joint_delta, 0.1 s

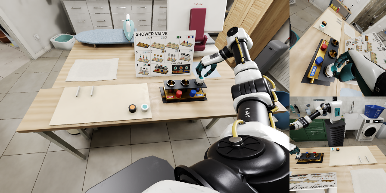R joints 39 63 52 85 -99 -78, 402 -624 146, 0 0 -100, 62 78 0, 14, tips 16 32 124, 23 60 125, 6 61 125, -10 41 66, -21 39 59. Torso joints 335. Base. Camera 80 -45 630, 54 -32 -78, -48 -88 2

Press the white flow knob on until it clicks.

R495501504504503502488t501512497i499495499m500494498r500500498l500501498 B500500500
